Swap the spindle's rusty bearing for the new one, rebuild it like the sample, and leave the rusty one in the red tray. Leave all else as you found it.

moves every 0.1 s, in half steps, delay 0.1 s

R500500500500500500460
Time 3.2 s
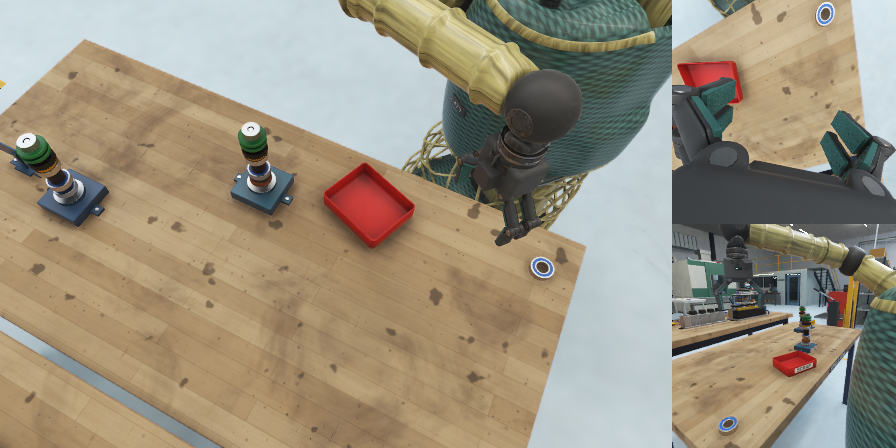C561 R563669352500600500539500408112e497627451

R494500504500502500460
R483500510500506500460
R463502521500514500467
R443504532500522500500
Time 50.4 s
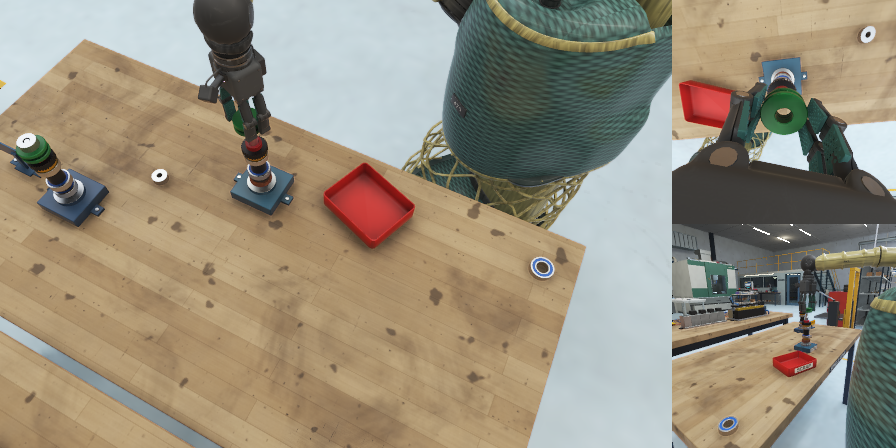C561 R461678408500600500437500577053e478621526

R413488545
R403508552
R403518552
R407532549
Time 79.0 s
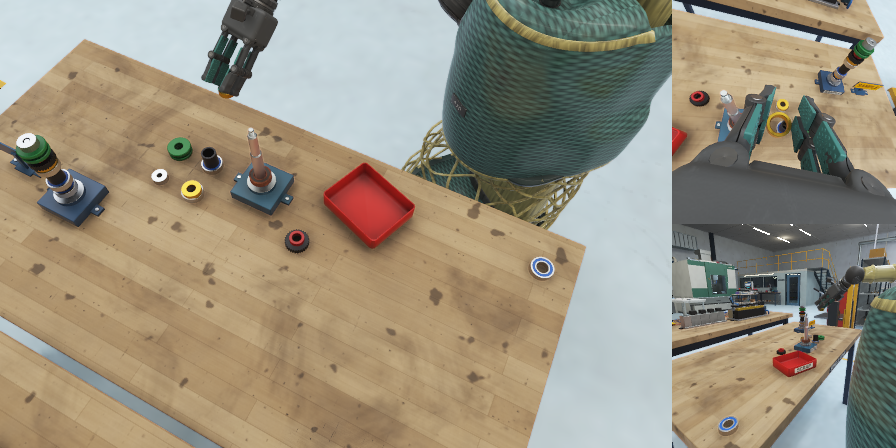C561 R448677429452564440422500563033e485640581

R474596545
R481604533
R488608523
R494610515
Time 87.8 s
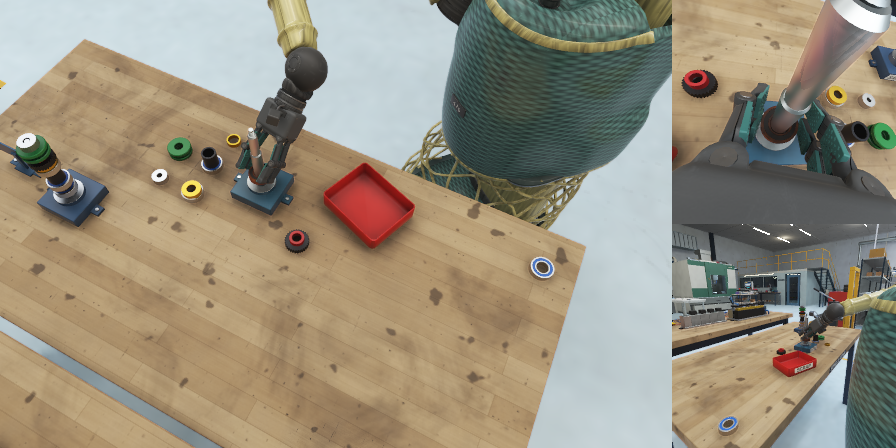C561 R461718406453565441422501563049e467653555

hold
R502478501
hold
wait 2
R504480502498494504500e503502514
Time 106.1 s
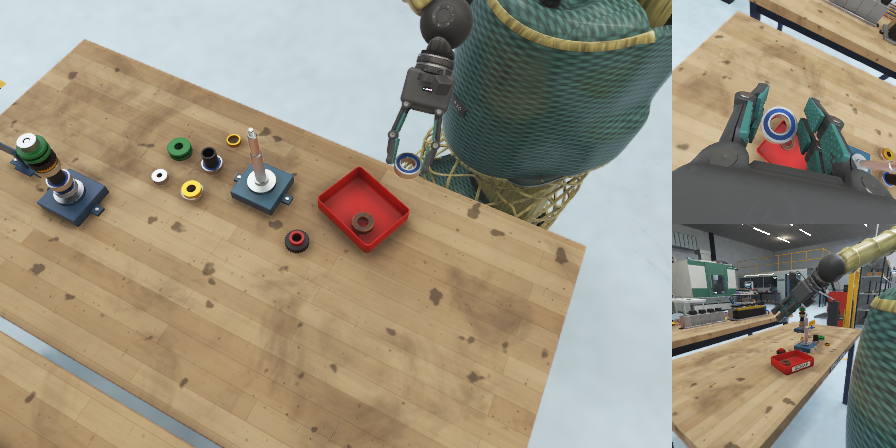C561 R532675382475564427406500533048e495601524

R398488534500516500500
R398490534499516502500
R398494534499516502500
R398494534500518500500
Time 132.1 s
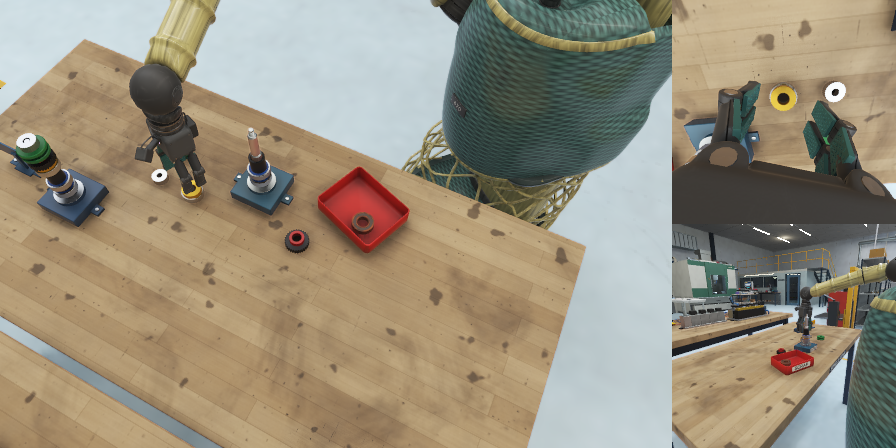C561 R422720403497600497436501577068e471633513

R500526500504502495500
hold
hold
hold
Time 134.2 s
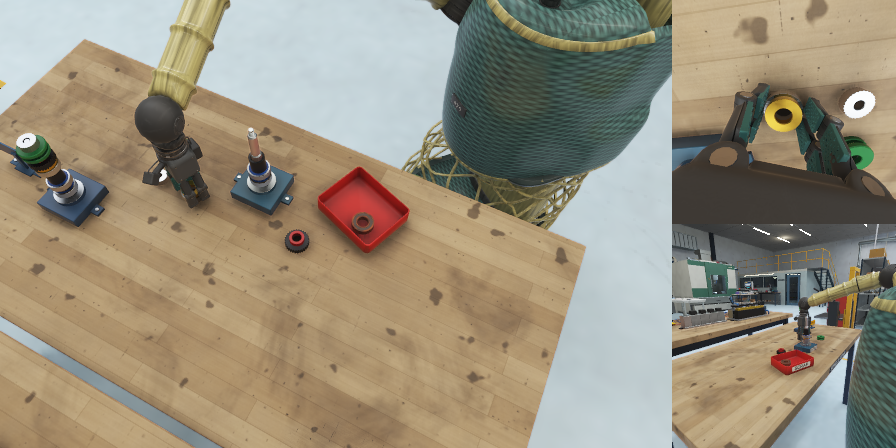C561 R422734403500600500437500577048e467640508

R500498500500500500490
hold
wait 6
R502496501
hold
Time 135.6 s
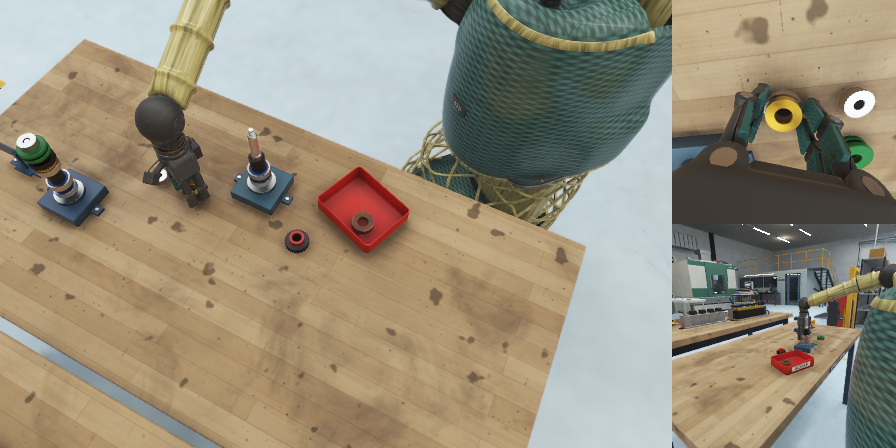C561 R422734403500600500437500577047e467640508

R501440498
R503418499
R504400500
R506392501
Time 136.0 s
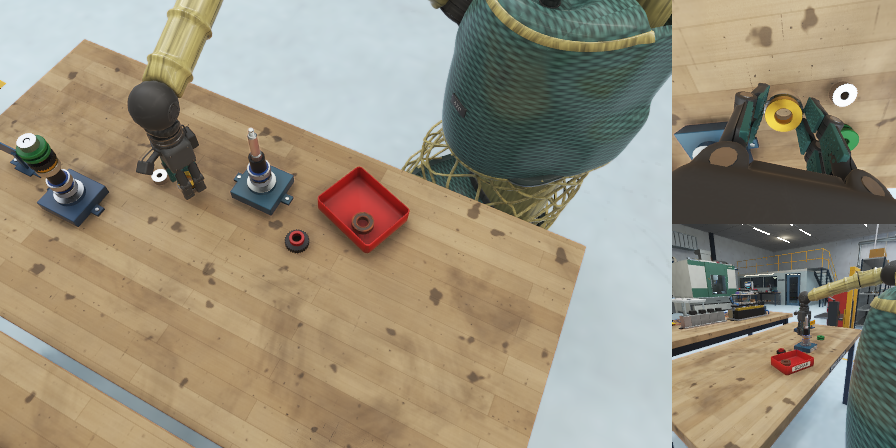C561 R422723403500600500437500577047e470636510

R513390499
R522392501
R532394501
R545400502
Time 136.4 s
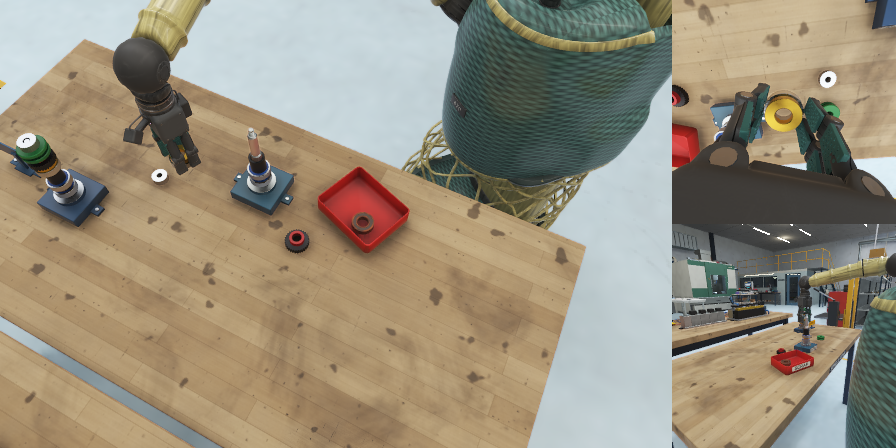C561 R425699404500600500437500577047e475626512

R561412505
R576424507e539446521
R589442506e537450525
R600464506
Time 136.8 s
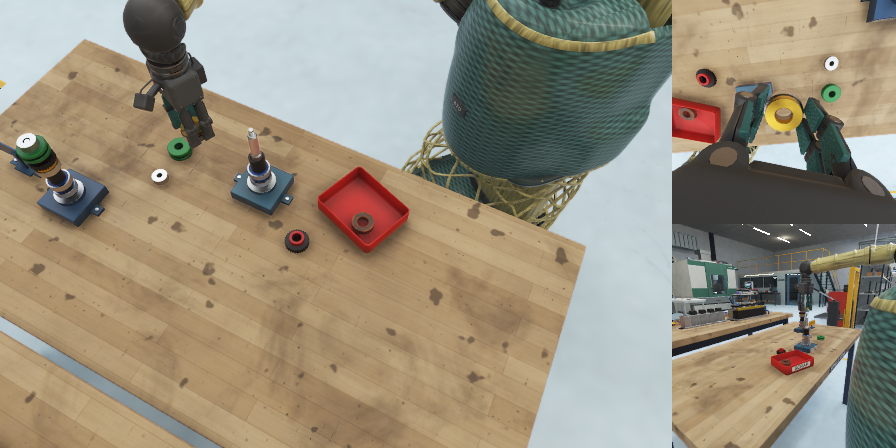C561 R438680405500600500437500577047e482615516

R597488508
R586504507
R557516503
R530522500
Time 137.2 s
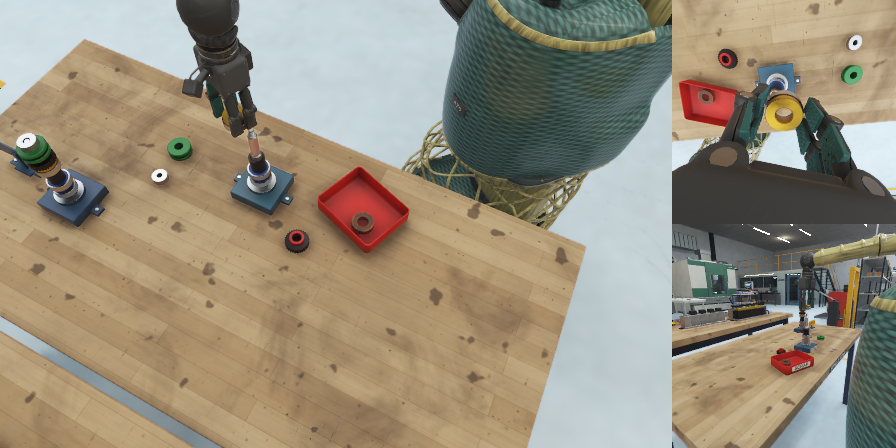C561 R458676406499600500437500577047e488608522

R511516500
R502506501
hold
hold
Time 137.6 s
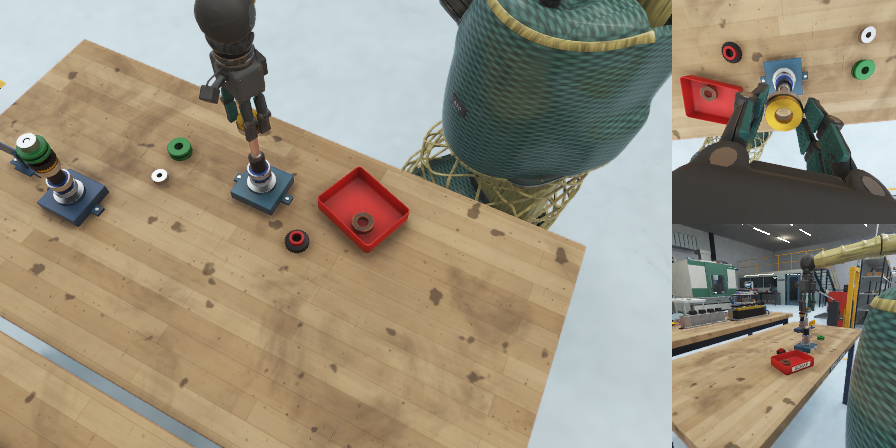C561 R462679407500600500437500577047e488608523

hold
hold
hold
R500500500
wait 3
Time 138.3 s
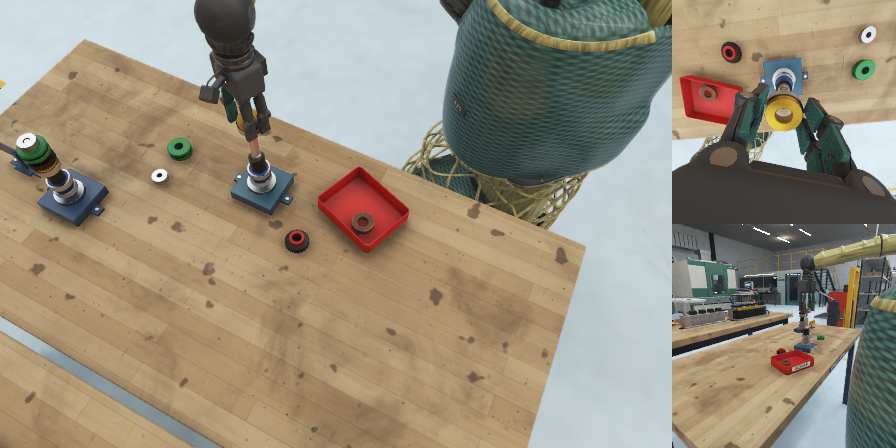C561 R462679407500600500437500577047e488608523

R501510498
R498524499
R498542499
R500554500
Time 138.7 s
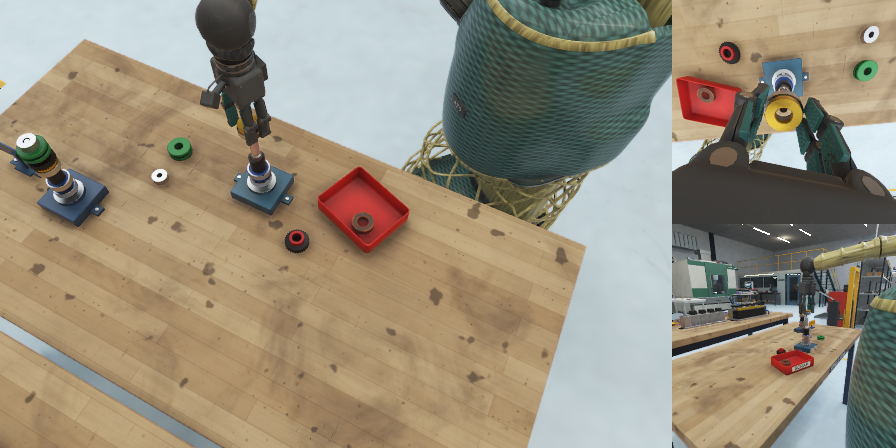C561 R462683406500600500437500577047e488609522

R502566501
R502570501
R502558501
R500540500
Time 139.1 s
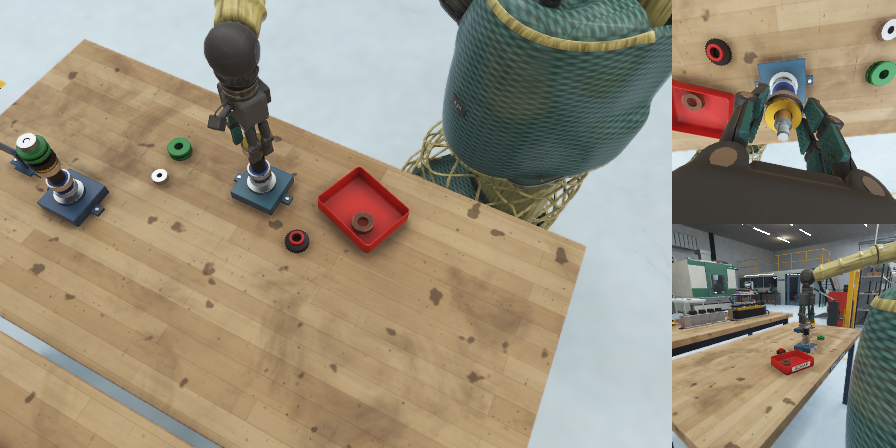C561 R462698406500600500437500577047e484613521

R502532501
R500532500
R498536499
R500532500
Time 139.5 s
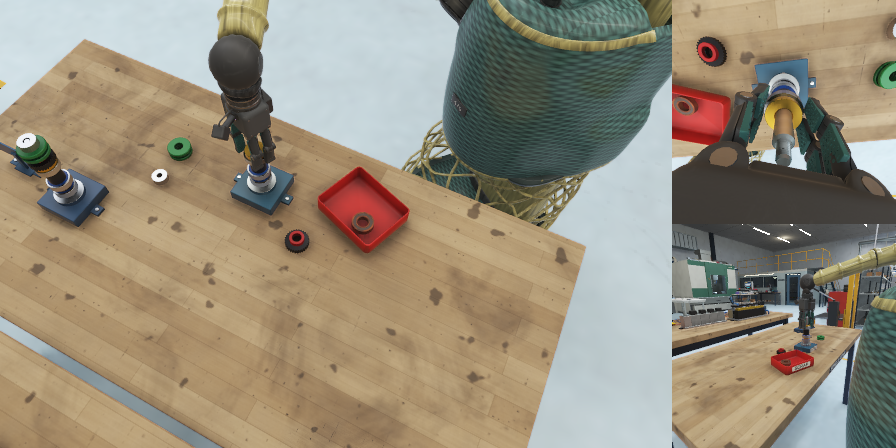C561 R462703407500600500437500577048e482615521

R499532497
hold
hold
hold
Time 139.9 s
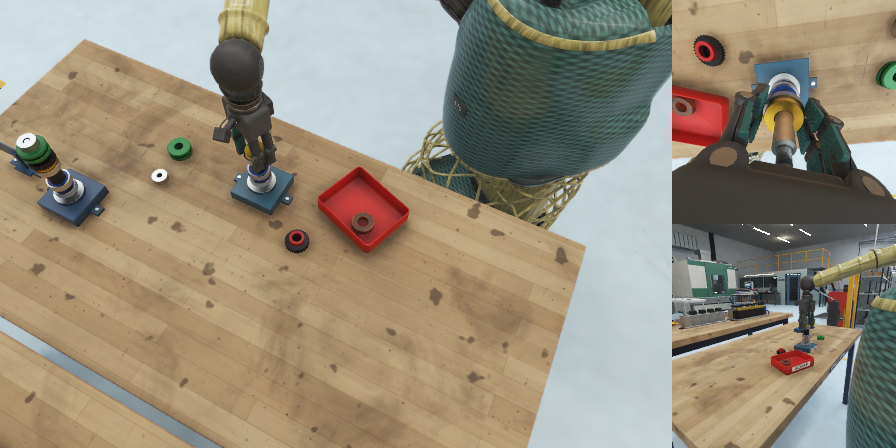C561 R462705407500600500437500577048e482615520

R498512499
R498504499
R499500497
R497496497
R497494497
hold
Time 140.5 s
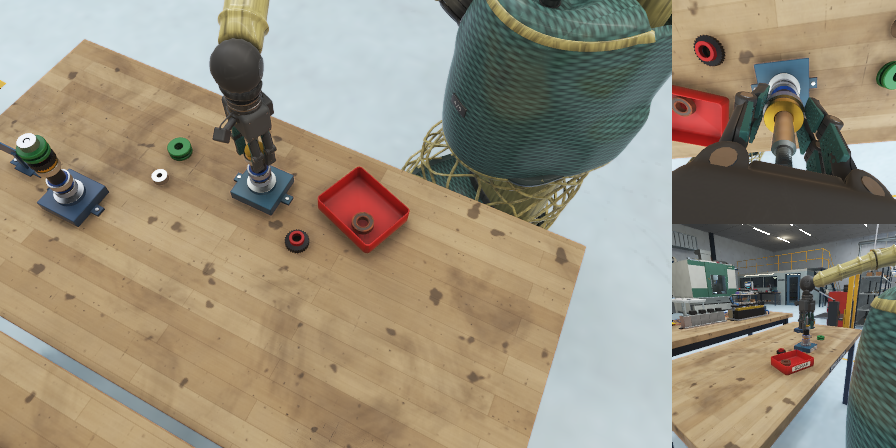C561 R462705407500600500437500577047e482616520

hold
R499494497499500502518
hold
hold
R500500500
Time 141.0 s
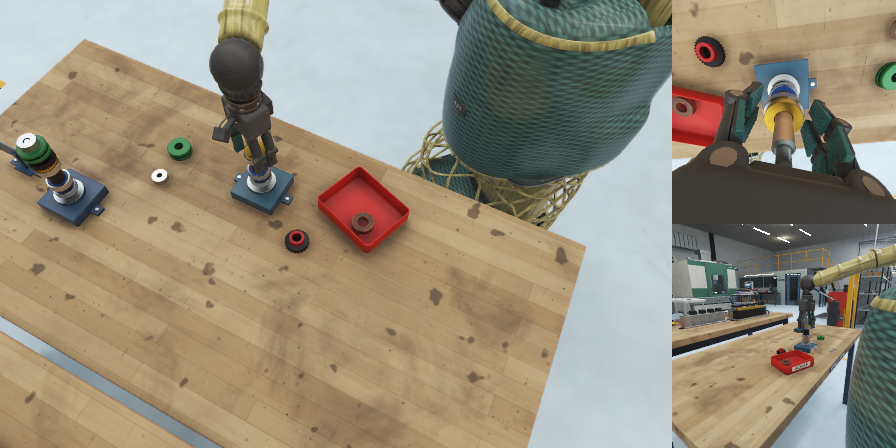C561 R462704406500600500437500577066e482615520

R500494500
R500480500
R500458500
R501432498
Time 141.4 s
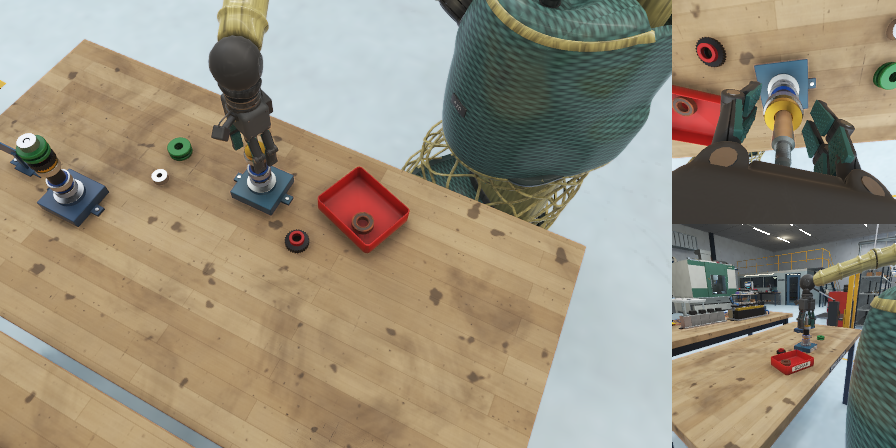C561 R462703406500600500437500577065e483614521

R501412498
R501402498
R507410490
R516430472
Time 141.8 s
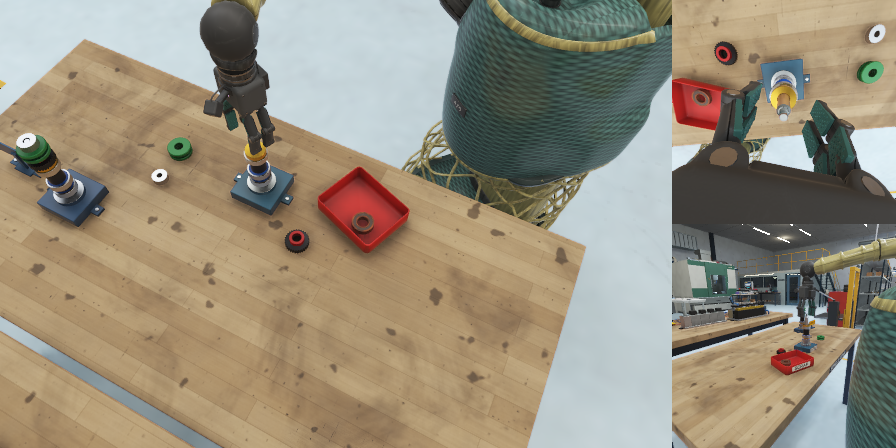C561 R462685406500600500437500577065e487609522

R531458448
R546484424
R551512413
R551534413
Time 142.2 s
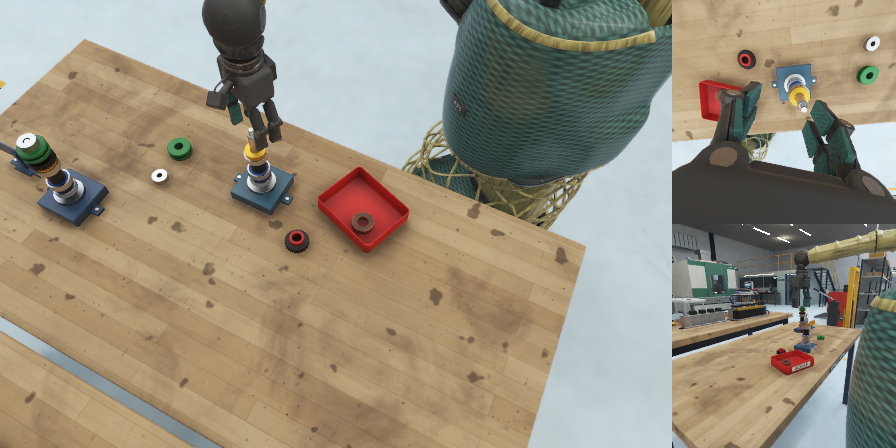C561 R468674396500600500437500577065e491605513

R546556424500500500507
R539574436
R531588450
R522598464
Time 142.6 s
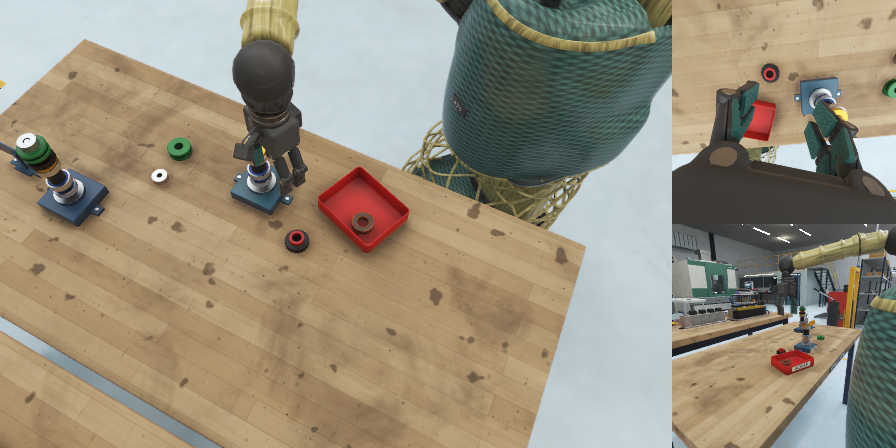C561 R478685379500600501437499577073e491607496

R516604474498500499500
R512606483
R507602490e484530471
R504594495
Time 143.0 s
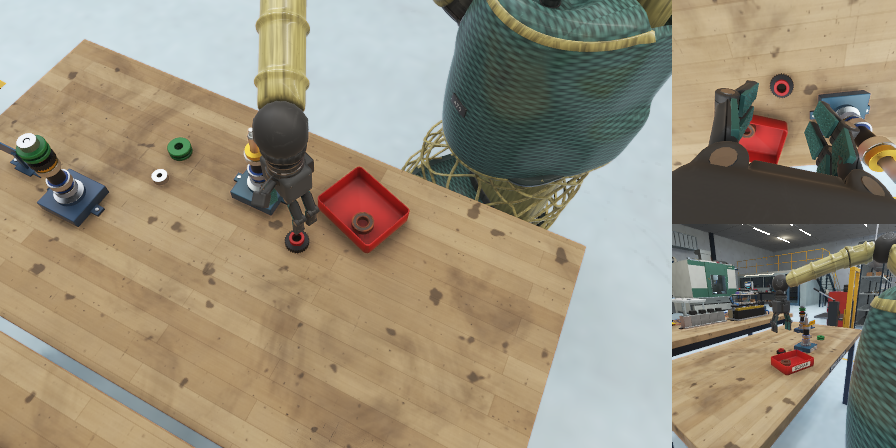C561 R482708373500600501437499577072e488615487

R503576499
R500550500
R500526500
R502508501
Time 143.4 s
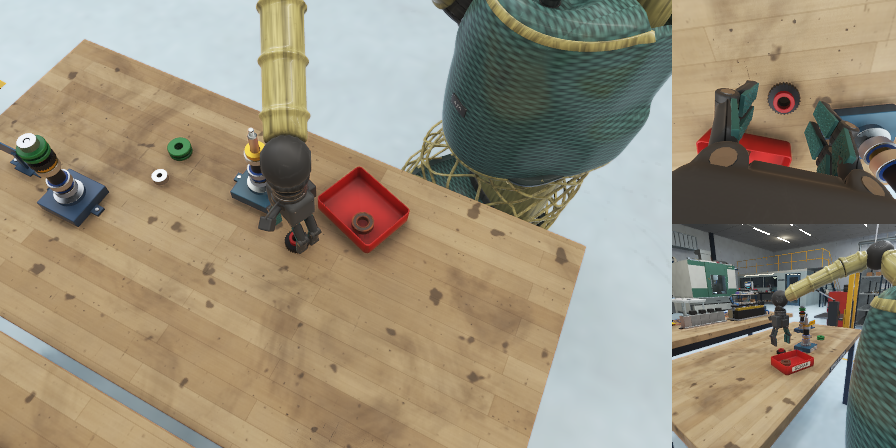C561 R482724372500600500437500577072e485620482

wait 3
R500500500
hold
hold
R500508500
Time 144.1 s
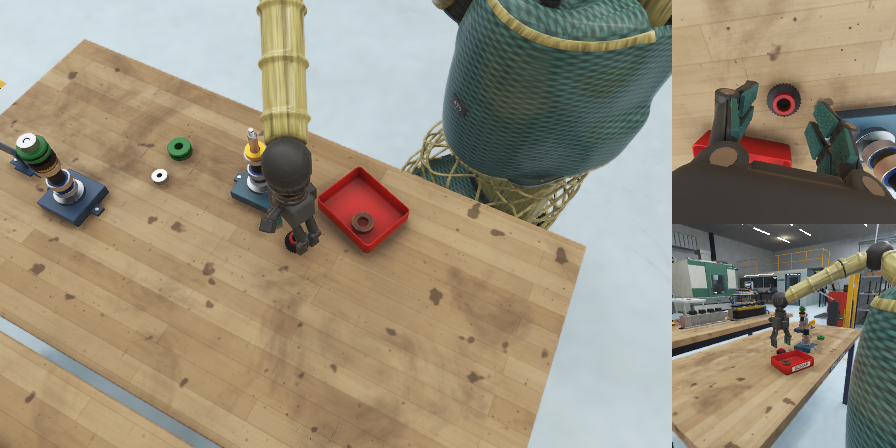C561 R482726372500600500437500577072e485620482

R500518500
R502530501
R502538501
R500534500
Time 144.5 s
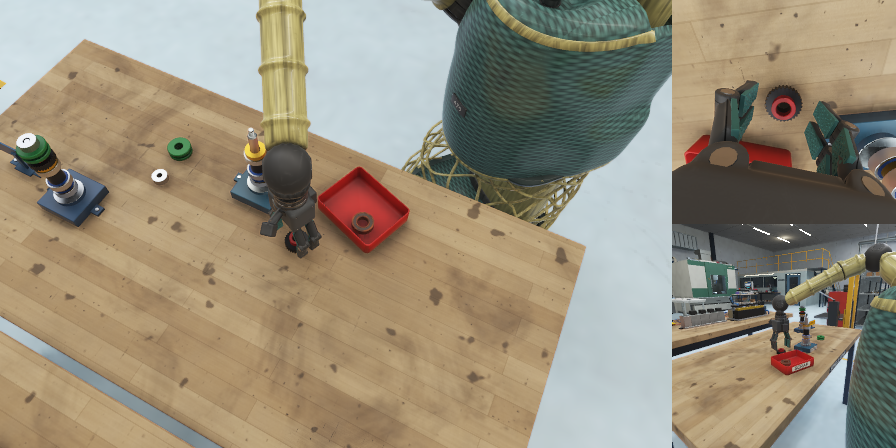C561 R482730372500600500437500577072e484622481

R501524498
R500510500
hold
hold
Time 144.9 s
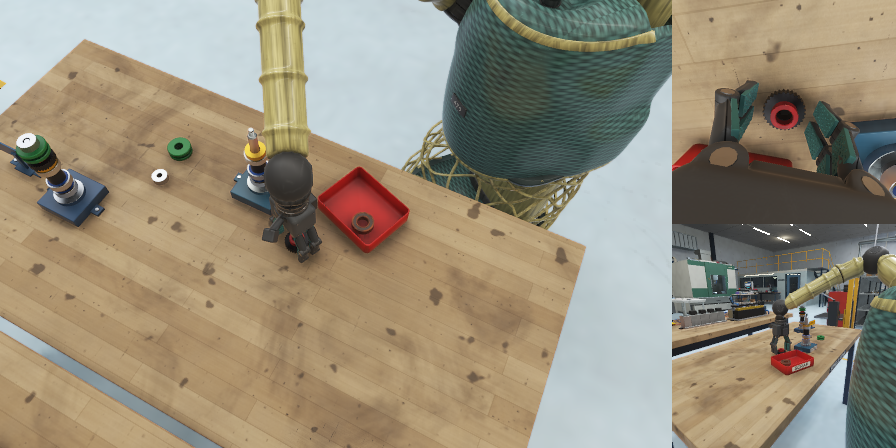C561 R482735372500600500437500577072e483624480

R500500500500500500460
R501500498500500500460
R500500500500500500460
R500500500500500500460
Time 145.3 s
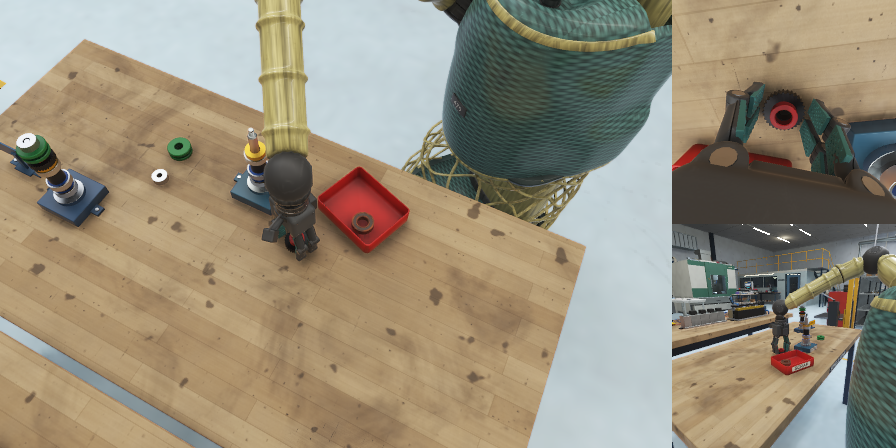C561 R482735372500600500437500577052e483624480

R500500500500500500490
R500500500500500500490
R502500501500500500490
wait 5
R500486500
R500470500
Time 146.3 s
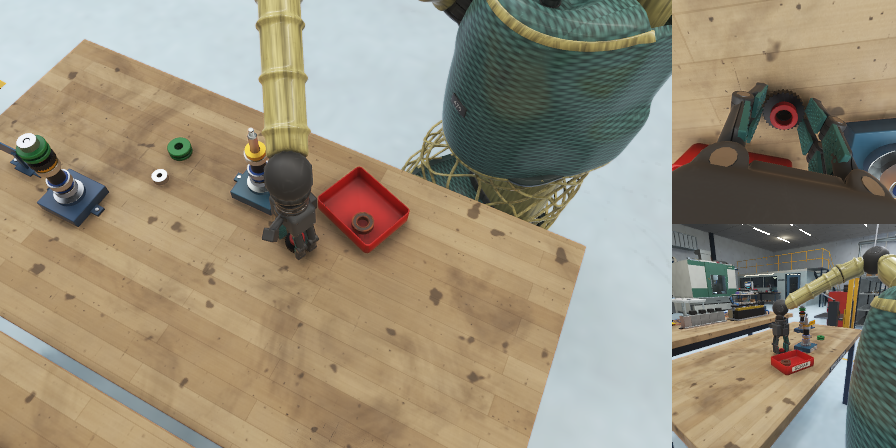C561 R482735372500600500437500577052e483624480

R500440500
R501414498
R499398502
R496394505e524458526
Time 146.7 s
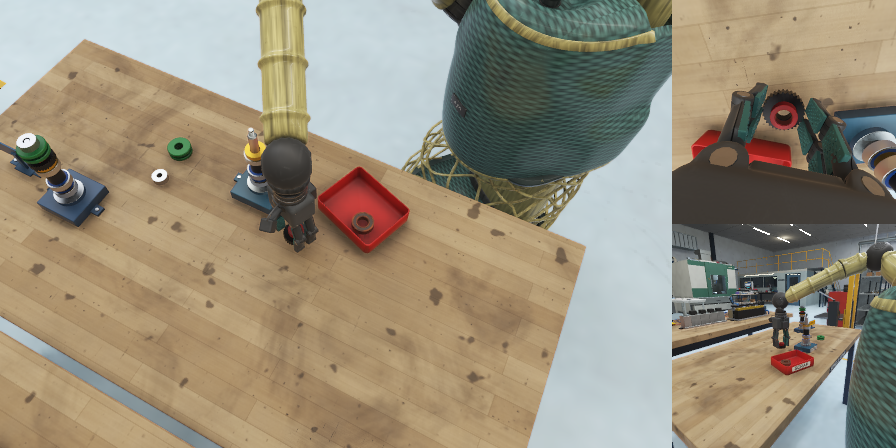C561 R482723372500600500437500577052e485620483

R493392510
R490390518
R484394528
R477400538
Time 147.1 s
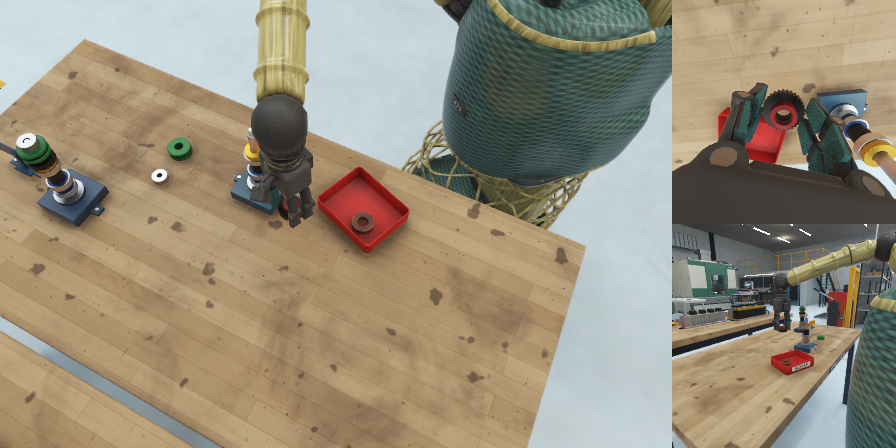C561 R481700375500600500436500577052e489611490

R469412550
R461424564
R453444578
R450466585
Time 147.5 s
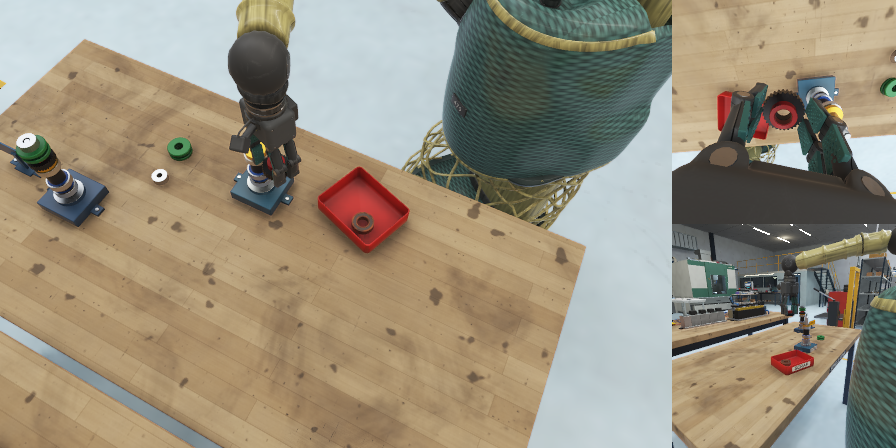C561 R474680386500600500437500577052e491606503

R451488583
R455504574
R469516550
R487520525
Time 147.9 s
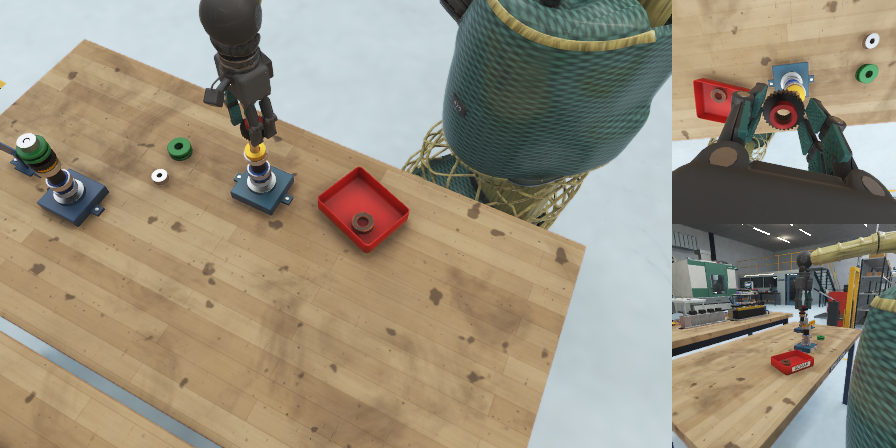C561 R464676403500600499437501577052e489607520

R498514505
hold
hold
hold
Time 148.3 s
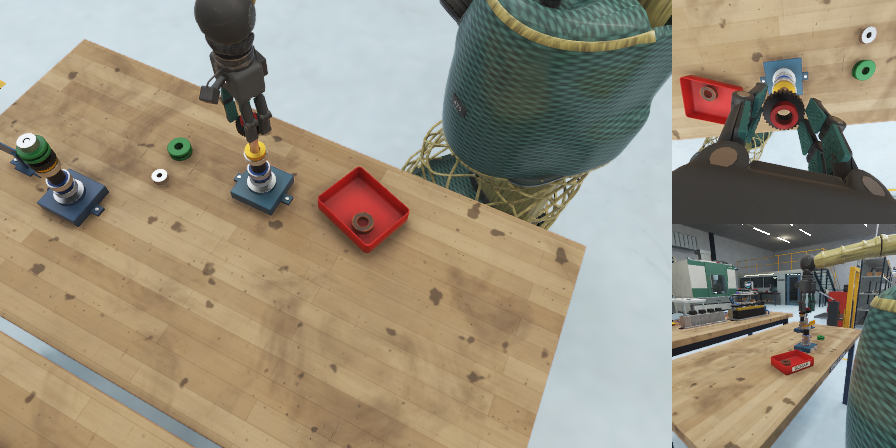C561 R462680406500600500437500577052e488608523

R500510500
R498524499
R498542499
R500552500
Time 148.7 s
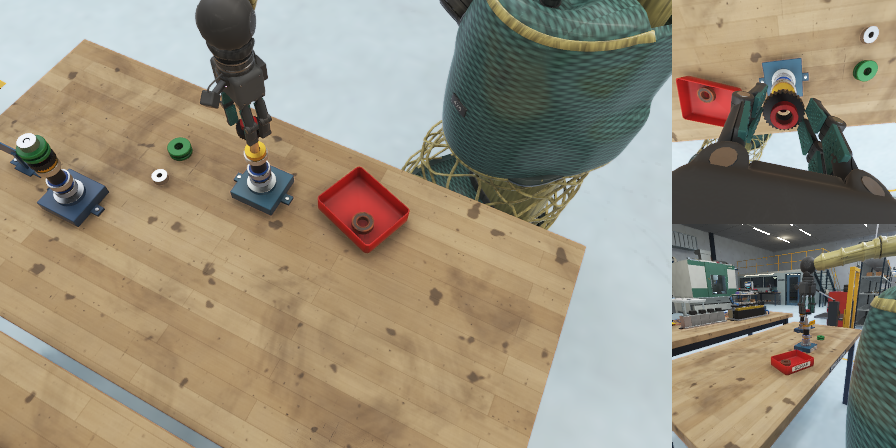C561 R461683406500600500437500577052e487609523

R502554501
R500550500
R500540500
R500524500
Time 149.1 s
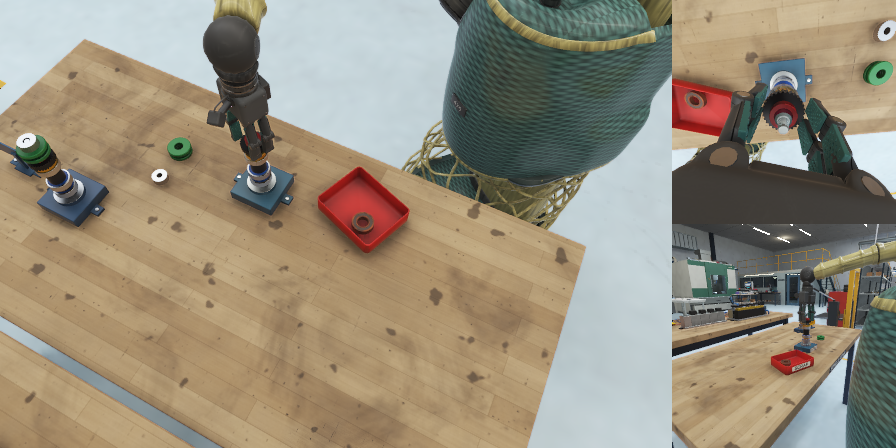C561 R462695406500600500436500577052e484612522

R500510500
hold
hold
R500502500500500500517
hold
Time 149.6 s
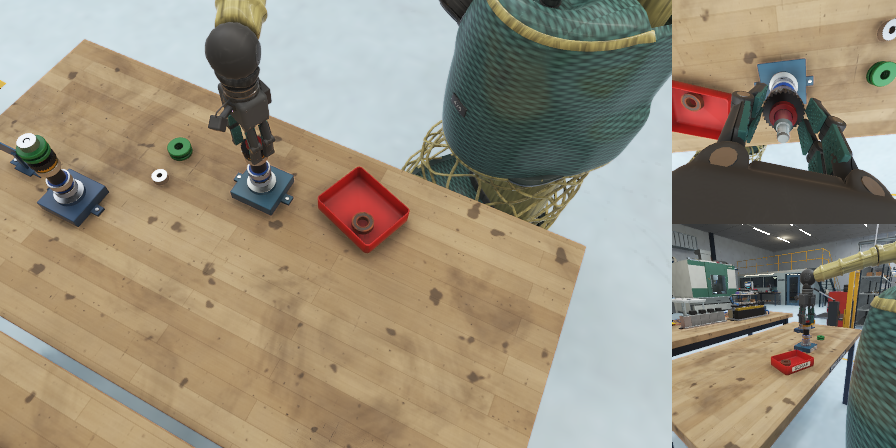C561 R462697407500600500437500577052e484613522

hold
hold
R501494498
R501482498
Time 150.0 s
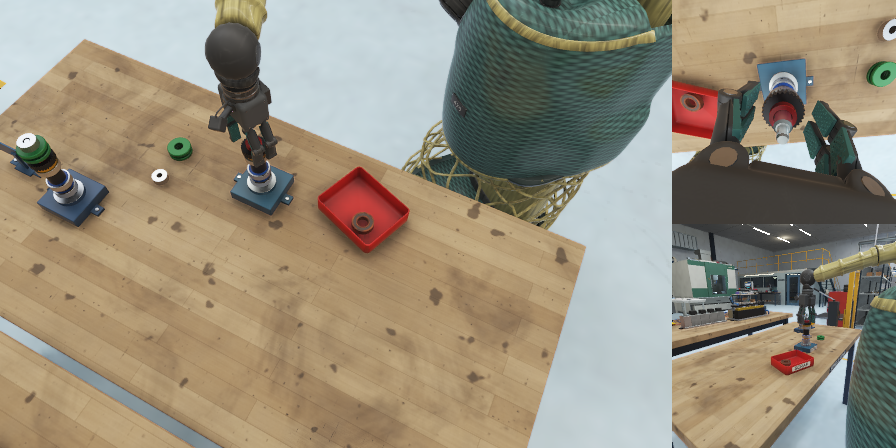C561 R462697407500600500437500577069e484613522

R500460500
R502436501
R499420502
R493418501
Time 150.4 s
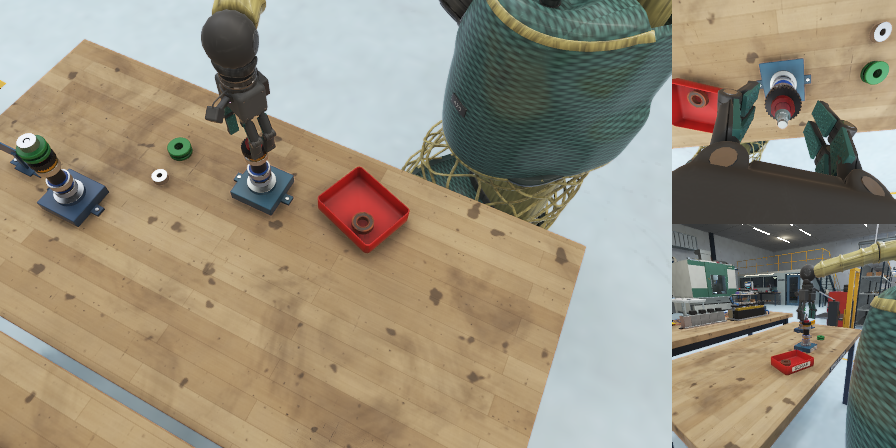C561 R462689407500600500437500577069e486611522

R473434512
R449456528
R426480540
R413498545
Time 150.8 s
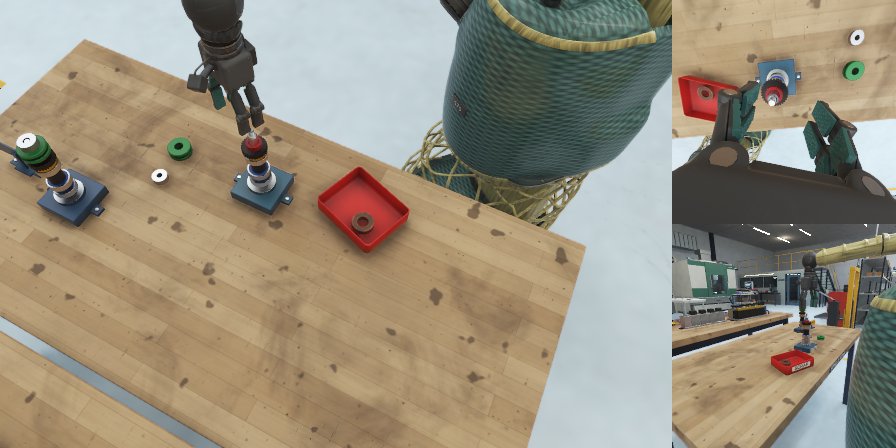C561 R456675410500600500437500577069e488608525

R410512546
R411520548
R414532547
R417544545
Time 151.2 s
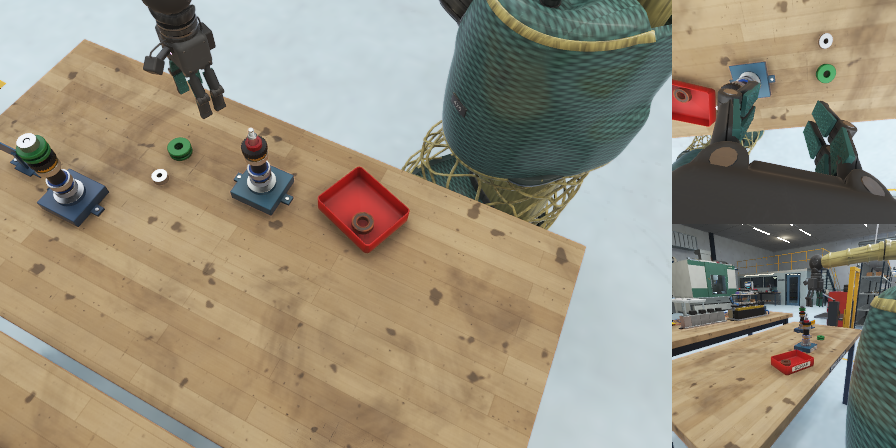C561 R437676420501600500437501577069e483614530

R424558539501500503505
R433570534
R446580529
R457588523
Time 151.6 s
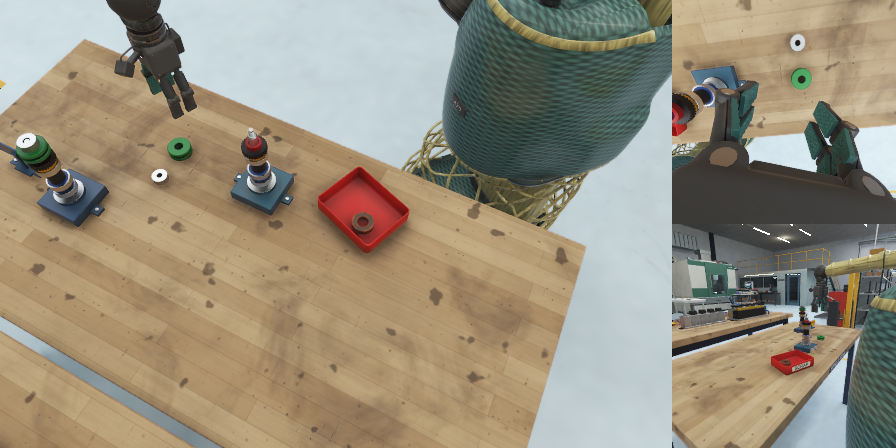C561 R420689429500600500437500577074e478623533

R469594517
R477600512
R485598509
R493590506500500500500
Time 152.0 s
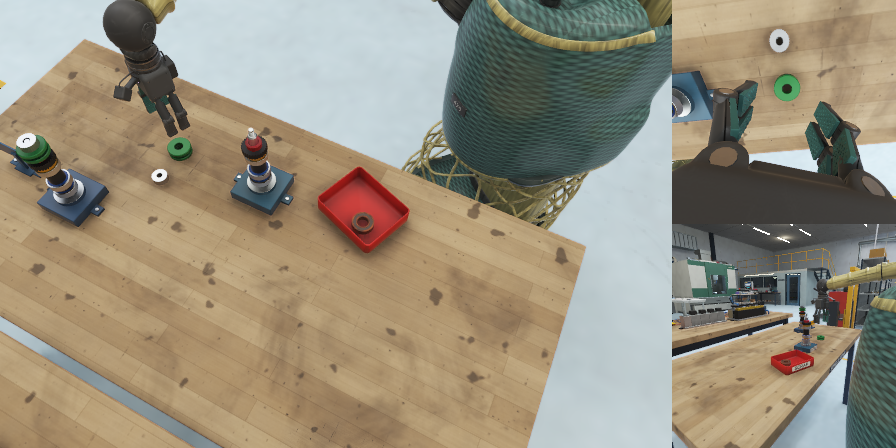C561 R412709433500600500437500577074e472632535

R497570501
R501546498
R503524499
hold
